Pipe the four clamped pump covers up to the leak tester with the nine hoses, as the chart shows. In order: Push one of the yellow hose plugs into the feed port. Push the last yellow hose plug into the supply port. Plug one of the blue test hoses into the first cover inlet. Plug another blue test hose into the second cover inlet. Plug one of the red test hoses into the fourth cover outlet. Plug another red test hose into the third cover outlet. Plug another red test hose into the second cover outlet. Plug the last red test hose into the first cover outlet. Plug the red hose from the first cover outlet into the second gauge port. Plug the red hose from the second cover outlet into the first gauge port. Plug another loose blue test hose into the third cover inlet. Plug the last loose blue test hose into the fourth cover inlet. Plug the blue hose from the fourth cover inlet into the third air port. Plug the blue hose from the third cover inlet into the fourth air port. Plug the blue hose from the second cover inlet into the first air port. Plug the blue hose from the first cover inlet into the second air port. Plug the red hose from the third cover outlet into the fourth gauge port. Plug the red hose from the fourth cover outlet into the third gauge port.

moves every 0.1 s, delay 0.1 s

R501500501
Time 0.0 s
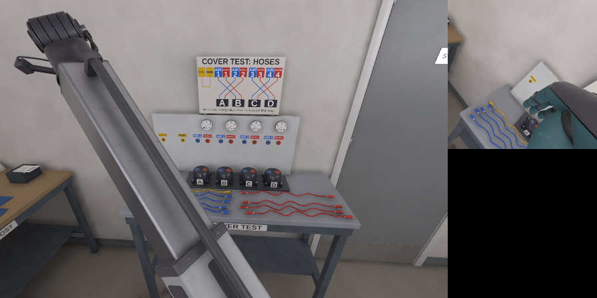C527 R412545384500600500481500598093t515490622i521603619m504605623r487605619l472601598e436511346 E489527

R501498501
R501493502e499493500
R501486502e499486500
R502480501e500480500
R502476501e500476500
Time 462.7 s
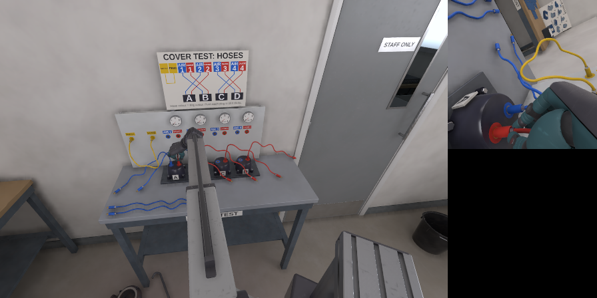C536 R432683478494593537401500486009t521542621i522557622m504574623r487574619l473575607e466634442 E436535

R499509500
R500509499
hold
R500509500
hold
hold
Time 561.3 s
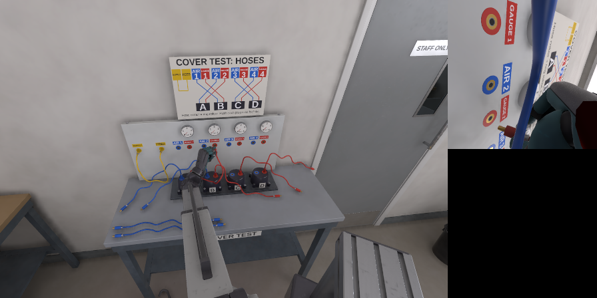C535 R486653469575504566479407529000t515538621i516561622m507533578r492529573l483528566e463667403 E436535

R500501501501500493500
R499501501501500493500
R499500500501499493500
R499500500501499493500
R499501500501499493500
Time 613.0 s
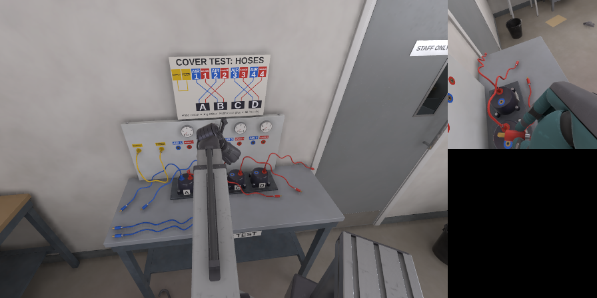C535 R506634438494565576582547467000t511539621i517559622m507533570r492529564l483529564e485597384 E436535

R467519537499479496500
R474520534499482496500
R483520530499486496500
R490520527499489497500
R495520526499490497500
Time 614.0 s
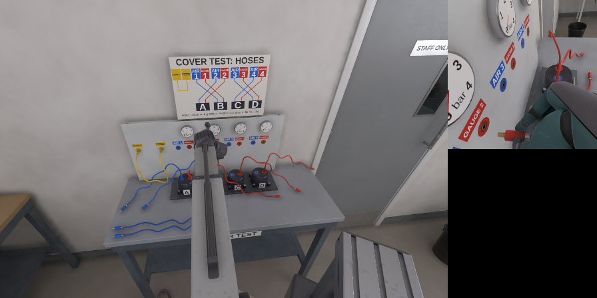C535 R488653468467571562593534511000t511539621i517559622m507533570r492529564l483529564e481612406 E436535

hold
hold
R498499501500501498500
R497499501500502495500
R497499501500502494500
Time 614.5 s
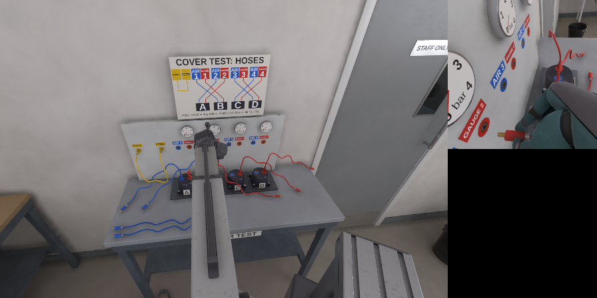C535 R488653468467571562593534511000t511539621i517559622m507533570r492529564l483529564e480612406 E436535

R498499501500502494500
R498499501500502494500
R497499500500502494500
R497500500500503494500
R497500501500503494500
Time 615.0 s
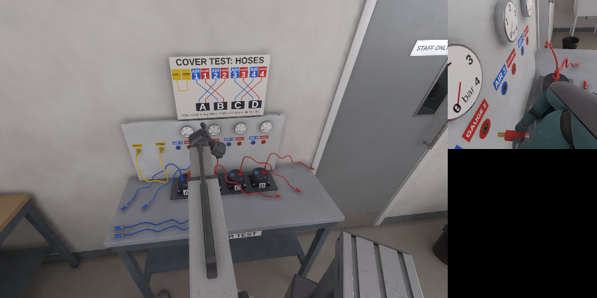C535 R487652469477574563597524508000t511539621i517559622m507533570r492529564l483529564e475613407 E436535

R497500501501503493500
R497499501501502493500
R497500500501502494500
R498500500501502494500
R498499501501503494500
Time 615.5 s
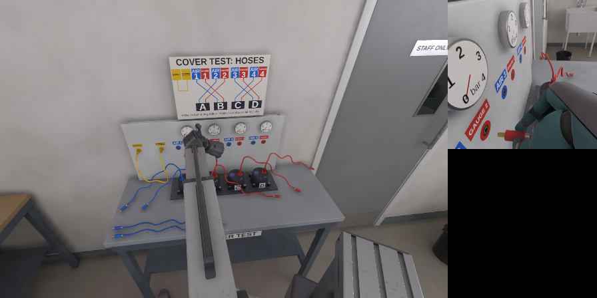C535 R487652469489575565599512503000t511539621i517559622m507533570r492529564l483529564e470615408 E436535

R497499501501503494500
R497500501501502494500
R497500501501502494500
R497500501501502494500
R497500500501502494500
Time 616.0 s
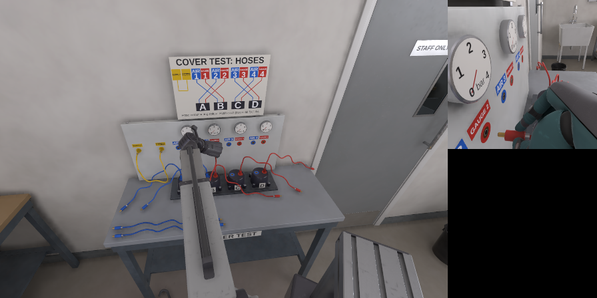C535 R487652469500575566600501499000t511539621i517559622m507533570r492529564l483529564e465618409 E436535

R498500500501502494500
R498499500502502495500
R498499501501502497500
hold
hold
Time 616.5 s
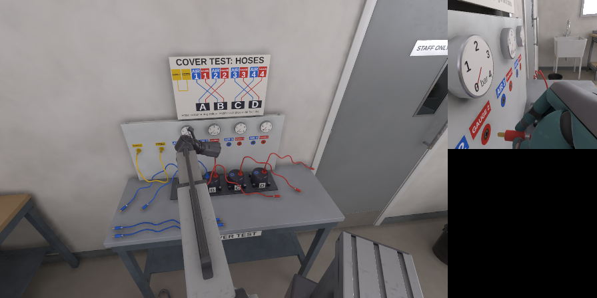C535 R487652470509573568600492496000t511539621i517559622m507533570r492529564l483529564e461620410 E436535

hold
R498500504
R498501509500499500500
R498501511
R498500509
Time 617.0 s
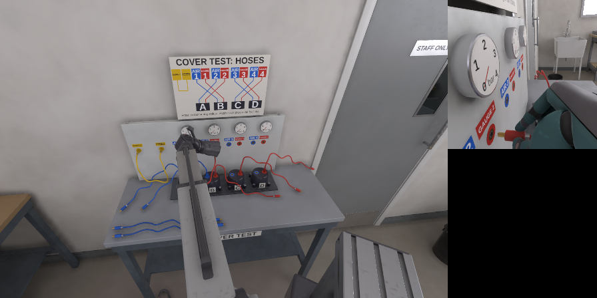C535 R486652472509573568600492496000t511539621i517559622m507533570r492529564l483529564e461620412 E436535

R497500507
R498500505
hold
hold
hold
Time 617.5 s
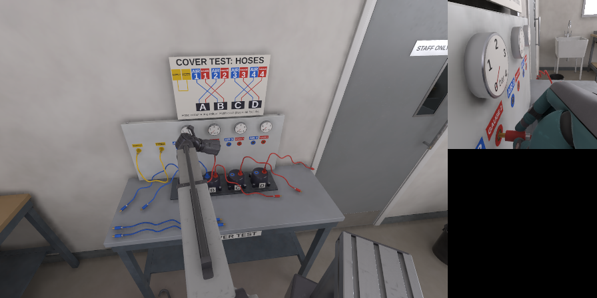C535 R486652475508573568600492496000t510539621i517559622m507533570r492529564l483529564e461621415 E436535

R498500501
hold
R498500502
R498500504
hold
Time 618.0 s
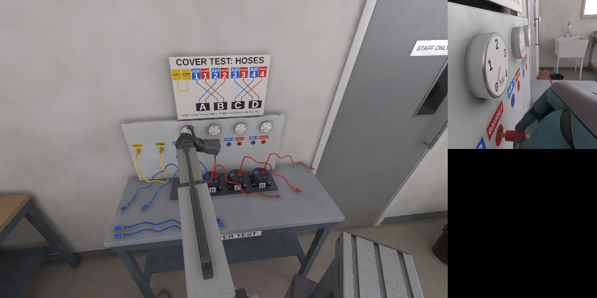C535 R486652475509573568600492496000t510539621i517559622m507533570r492529564l483529564e460621415 E436535

R498501504
hold
hold
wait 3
R497501504
R497502505
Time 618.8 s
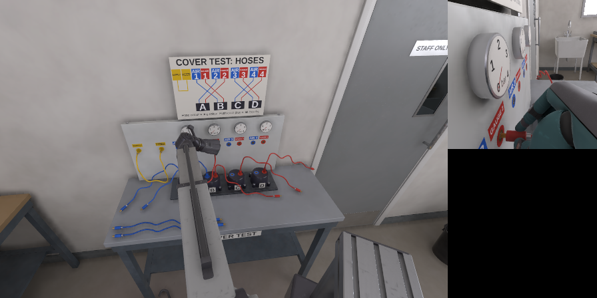C535 R486652476509573568600492496000t509539621i517559622m507533570r492529564l483529564e460621416 E436535

R497502506
R497501506
hold
hold
hold
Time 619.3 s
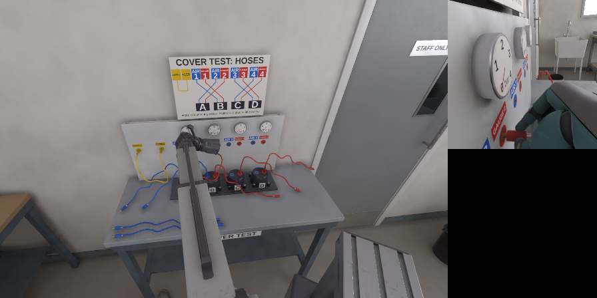C535 R486652476509573567600492496000t509540620i517559622m507533570r492529564l483529564e460621417 E436535

R497502504
hold
hold
R497502505
hold
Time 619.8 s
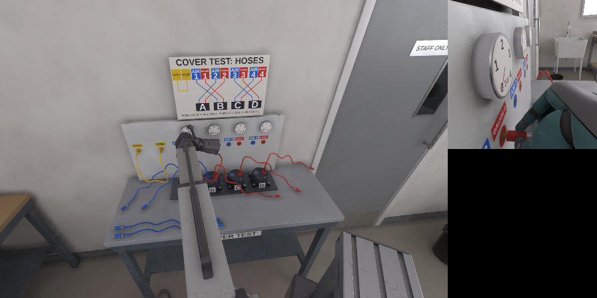C535 R486652477509573568600492496000t509540620i517559622m507533570r492529564l483529564e460621417 E436535

R497502506
R497502507
hold
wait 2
R497503505
R496503504
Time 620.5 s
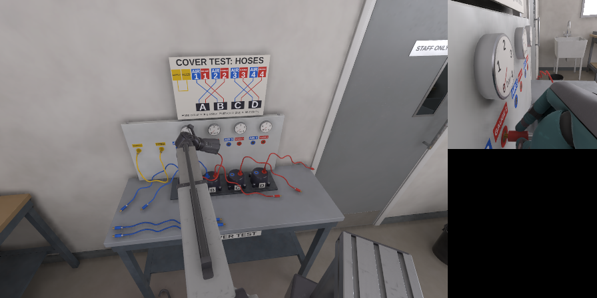C535 R486654474509573568600492496000t507541620i517559622m507533570r492529564l483529564e460623414 E436535

hold
R496503505
hold
hold
R496503506
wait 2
Rt510524488i504474490l501500501
R497503505t503509497i501491498r500500499l500500501
R497503504t500499500i500499500r501500500l501500500
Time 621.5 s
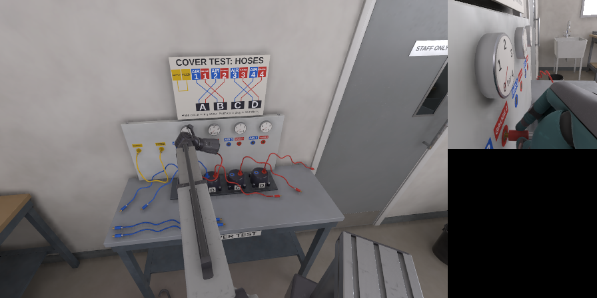C535 R485654474509573568600492496000t507542619i517561622m507533570r492529564l482529564e460623415 E436535

Ri500499500r500500501l501500500
R498503504500499500500t501499500i500499500r499500500l500500499
R498502502t501499500i500499500r499500500
Rt501497500i500501500l501500500
Rt504490500i500506500m500500504r500500503l500501502
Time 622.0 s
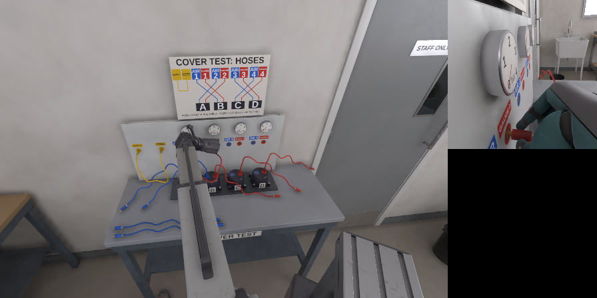C535 R485653478509573568600492496000t506539620i516563622m507533570r492529564l481529564e459621418 E436535

Rt506488501i499508500m500501505r500501507l501502504
Rt506491502i499508500m500502511r500500506l501502504
Rt505496502i499503500m500501506r500499507l501502504
Ri500499500m500501504r499500506
Ri500496500m500501506l501501502
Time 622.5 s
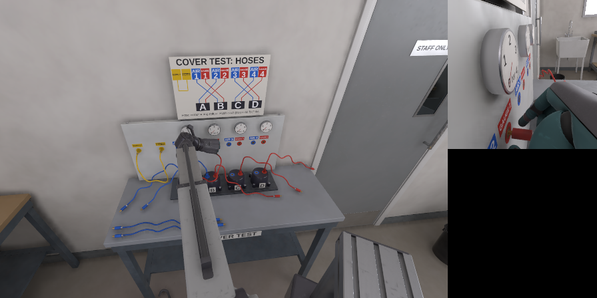C535 R485653478508573568600492496010t513528621i515571623m507534579r492529571l481531568e459621418 E436535

Rl501501502
Rr500501502
R499500499m500502503r500501502l501501501
R499499498
R499497497r499501502
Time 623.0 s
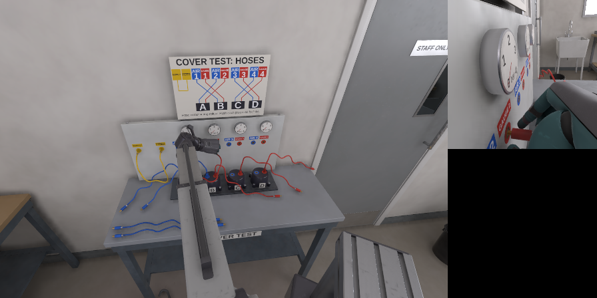C535 R485653478508573568600492496009t514528622i515567623m507535585r492530576l481532571e460621418 E436535

R499493497
R498488495r500501501
R498484493
R498482492
R498484493
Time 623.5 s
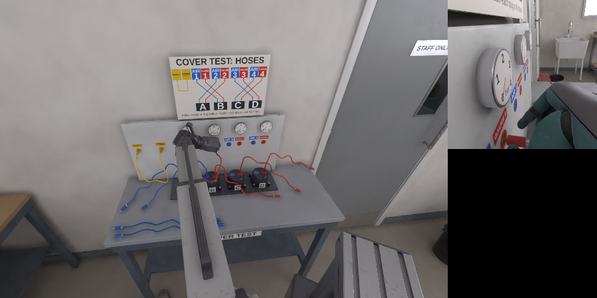C535 R485648475508573568600492496010t514528622i515567623m507537587r492531578l482532571e459617415 E436535

R498490496
hold
hold
R499500500
Rt507499500i504501500m499496503r500497505l502497502
Ri506501500m499500508r499502510l502498503
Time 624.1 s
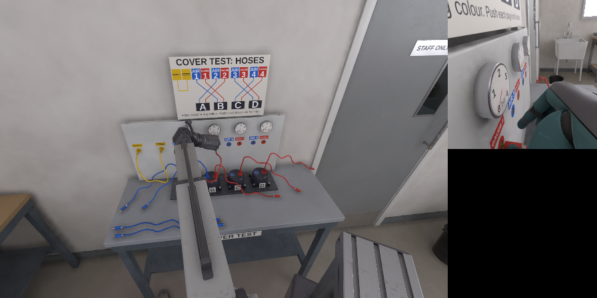C535 R485644473508573568600492496010t515528622i515567623m507537587r492532578l482532571e459614414 E436535

Ri505500500m498512515r498510516l498505511
Rm499513515r498511515l496508513
Rm498515514r498513514l496509513
Rm498517512r498515513l498509510
Rm499516511r499517512l500507508
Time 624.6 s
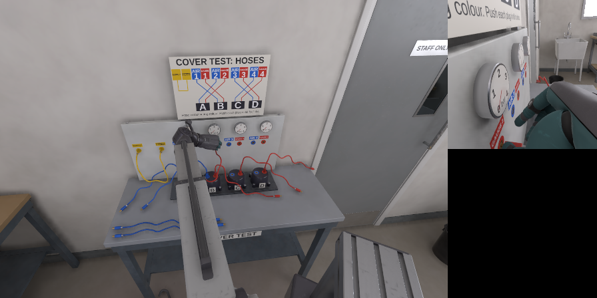C535 R485644473508573568600492496017t521527622i521568623m505549606r489543599l479538586e459614414 E436535

Rm500513509r499516510l500506507
Rm500509506r500512507l500504505
Rm500507505r500509506l499504505
Rm500507505r500507505l499504505
Rm500506505r500506504l499504504
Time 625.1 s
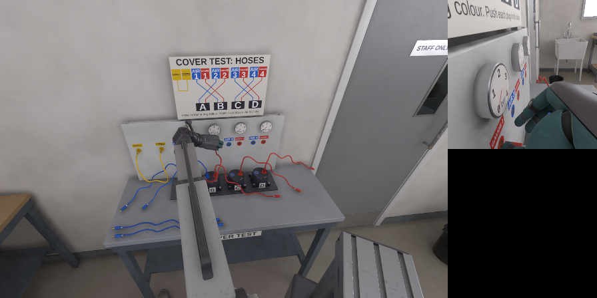C535 R485644473508573568600492496026t521527622i521568623m504568618r488564613l478547596e459614414 E436535

Rm500505504r499506504l500505504
Rr499506504l500505504
R499503498504499499500r499506503l500505504
R500507495509498499500l499505503
R501510493512497499500l499505503
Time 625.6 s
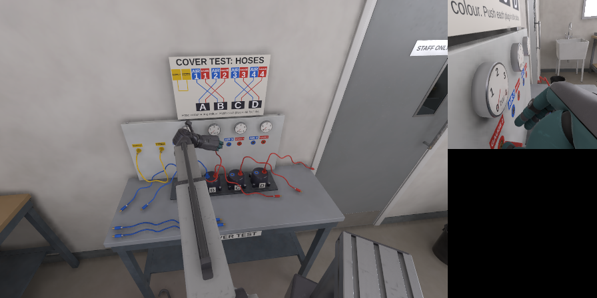C535 R485645473508570571600491497029t521527622i521568623m504574623r487573619l478554602e459615413 E436535

R501512493513496499500l499506503
R501513493514495500500l499505502
R501513493513495501500l499506502
R501512494512495502500l498506502
R501511495510495502500
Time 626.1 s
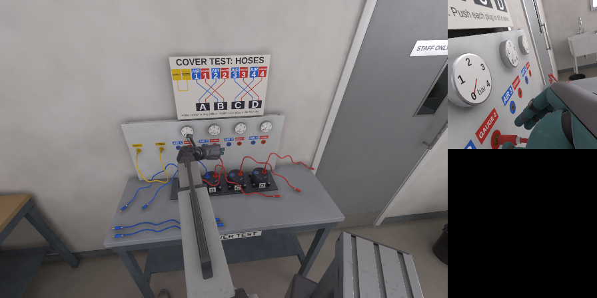C535 R486651470502552586600491503029t521527622i521568623m504574623r487574619l478562606e463627401 E436535

R501510497508495501500l497506501
R501509500507495501500l496507501
R501510502506495502500
R500509502505496502500l496505501
R500506501503498502500l496505501
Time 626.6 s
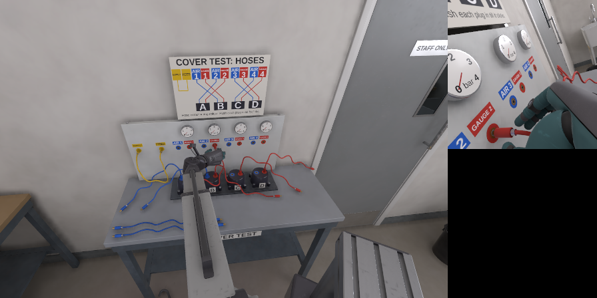C535 R486655470492539592599494511029t521527622i521568623m504574623r487574619l477569607e468637396 E436535

R500503501501499501500l496505500
Rl496506500
R499500501
hold
hold
R501502501
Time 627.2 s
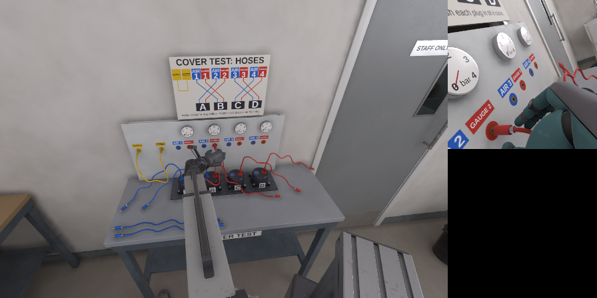C535 R486656470491538592599495512029t521527622i521568623m504574623r487574619l474573608e469638395 E436535

R503503502
R503503502
hold
hold
hold
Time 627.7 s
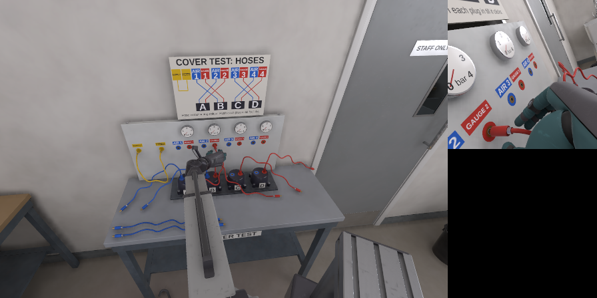C535 R487657470491538592599495512029t521527622i521568623m504574623r487574619l474574608e470639395 E436535

Rt500514500i500488498
Rt501518498i500485497
Ri500485497
hold
Ri499492498
hold
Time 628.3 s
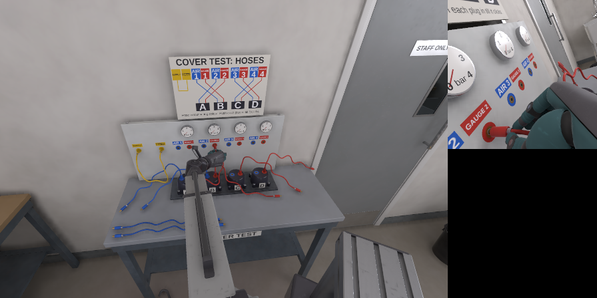C535 R487657470491538592599495512011t522539622i522557622m504574623r487574619l474574608e470639395 E436535

hold
Rt500506498
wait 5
R498500503
R497500506
R497499506
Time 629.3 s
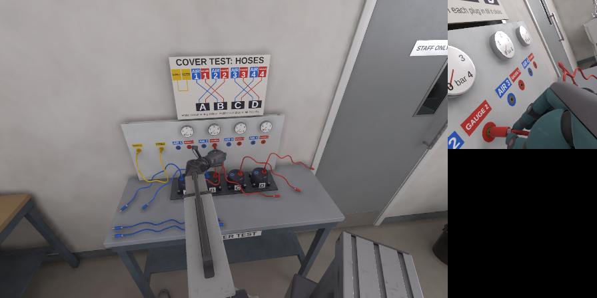C535 R487657470491538592599495512011t521539622i521557622m504574623r487574619l474574608e470639395 E436535

R497498506
R497497506
R497497506t502508497
R497498507t503512495
Rt504517493
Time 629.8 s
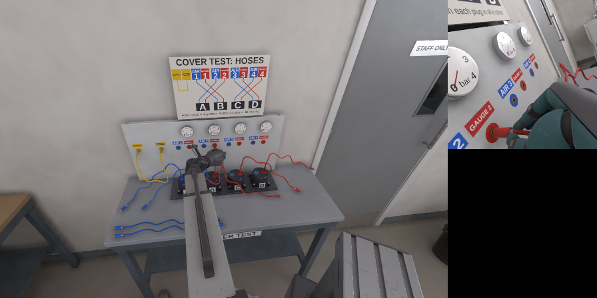C535 R487656471491538592599495512011t520539622i520557622m504574623r487574619l474575608e469638397 E436535

Rt505521490
Rt506524487i501492497
Rt506527485i501490497
Rt507527484i501486496
Rt507526483i498478492
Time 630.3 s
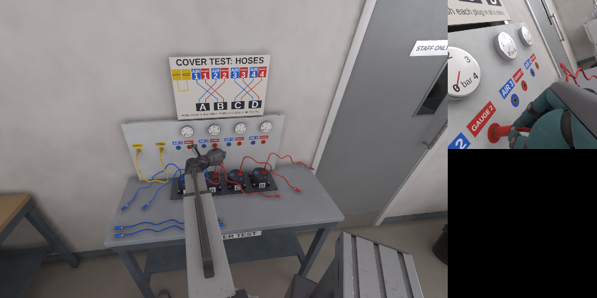C535 R487655472491538592599495512008t521544620i522561622m504574623r487574619l474575608e469638397 E436535

hold
Rt504524484
Rt502523484
hold
R498500506
R497500505
R496501505
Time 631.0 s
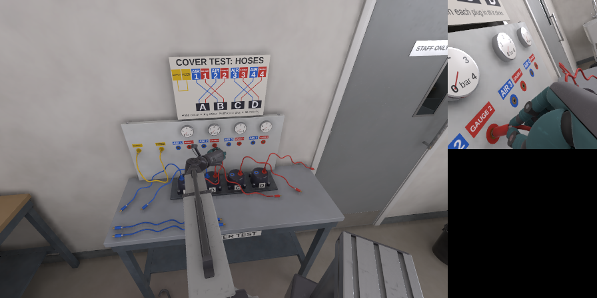C535 R487656471491538592599495511007t525544619i528558622m504574623r487574619l474575608e469638397 E436535

R495502505t495501501
R495502506t492501502
R495502507t494501502
R496501509t500503499
R495501510t504506497
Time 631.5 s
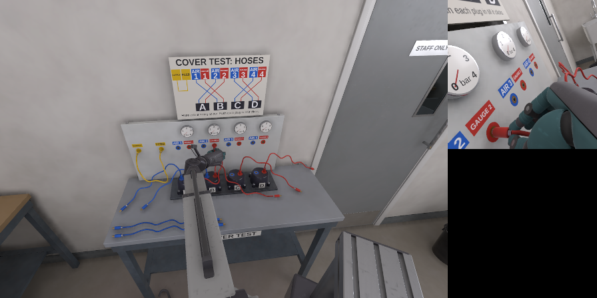C535 R486656472492538592599495511007t518540622i526551620m504574623r487574619l474575608e468639397 E436535

R494502511t508510494
R494502512t511514492
Rt513518489
Rt514522487
R494503512t515525485
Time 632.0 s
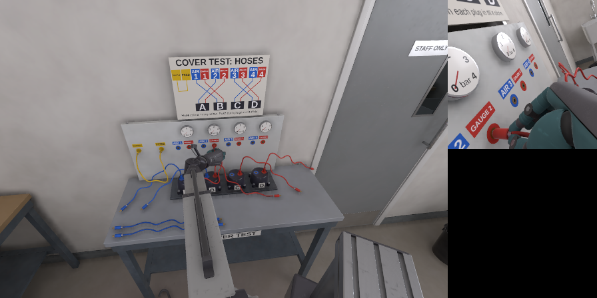C535 R486658469491537592599495511006t519541621i525550620m504574623r487574619l473575608e468641395 E436535

Rt509513494
Rt505507498
Rt503505499
Rt505507498
R494502509t507511496
R495502506t510515494
R496501505t511518491
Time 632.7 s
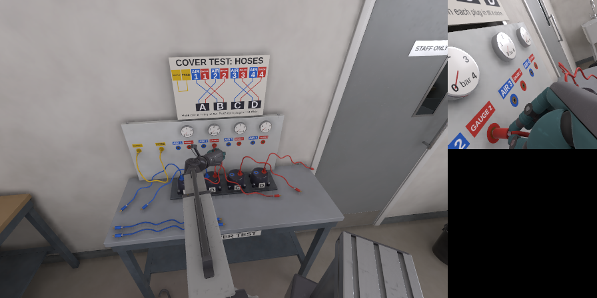C535 R486658469491537593599495511007t519541622i525551620m504574623r487574619l473576608e468641395 E436535

R497500505t510517491
R497500506t505508496
R497501508t503504498
R496501509t505507496
R496501511t507510494
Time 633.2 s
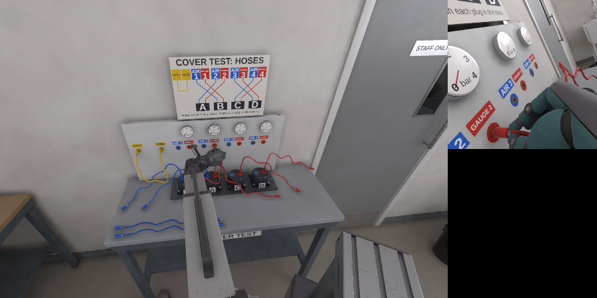C535 R486656472492537592599495511006t519541622i526551620m504574623r487574619l473576608e469639397 E436535

R495502512t510514492
R495502513t512518491
Rt513522489
R495503514
hold
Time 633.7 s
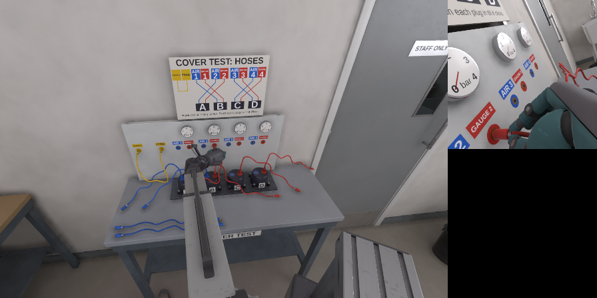C535 R486658469491537592599495512007t519541621i525550620m504574623r487574619l473575608e469641395 E436535

Rt510521489
Rt512521489
Rt514521489
Rt511503497i503507502
Rt513478499i500510502
Rt516479497i499511502
Rt520483495i499511502
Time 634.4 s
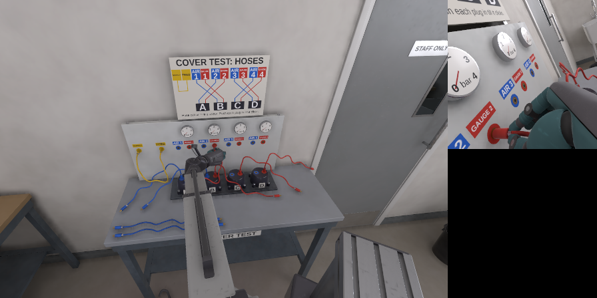C535 R486658469491537592599495512007t519541621i526551620m504574623r487574619l473576608e469641396 E436535

Rt499491500i498510502
Rt490502502i500510501
Rt487506504i504511501
R497503509t492508502i508511501
Rt496506501i511519503
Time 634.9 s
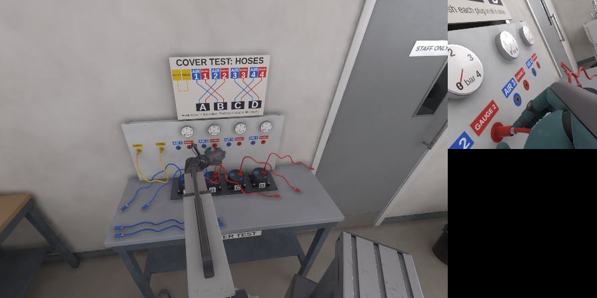C535 R486658470491537592599494512027t526523621i522556620m504574623r487574619l472576607e469641396 E436535

Ri512519503
Rt499501500i512516503
Ri512515502
Ri498503501
Rt499499500i491497501
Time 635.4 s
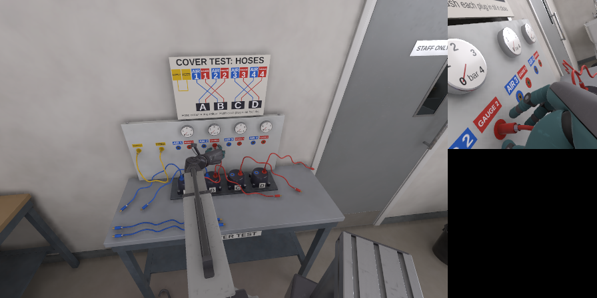C535 R486657475491538592599495512030t523529622i536573622m504574623r487574619l472576607e468639400 E436535

Rt499498501i491494501
Ri491494500
R499496496i493497500
R500489489499500499500
R500481484495501499500
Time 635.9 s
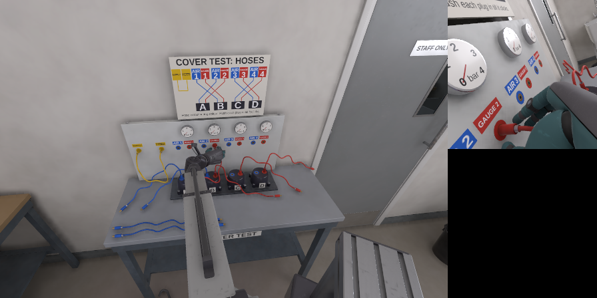C535 R486656475491538592599495512029t522527622i525568623m504574623r487574619l472576607e469638399 E436535

R499476482490502498500
R499474483486502498500
R500475485485500498500
R499481489488499499500
hold
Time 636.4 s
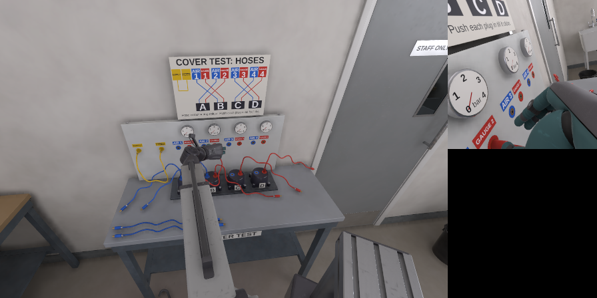C535 R487645465494554584599494511029t522527623i521568623m504574623r487574619l472576607e468622394 E436535

R498497499
hold
R499500500
hold
hold
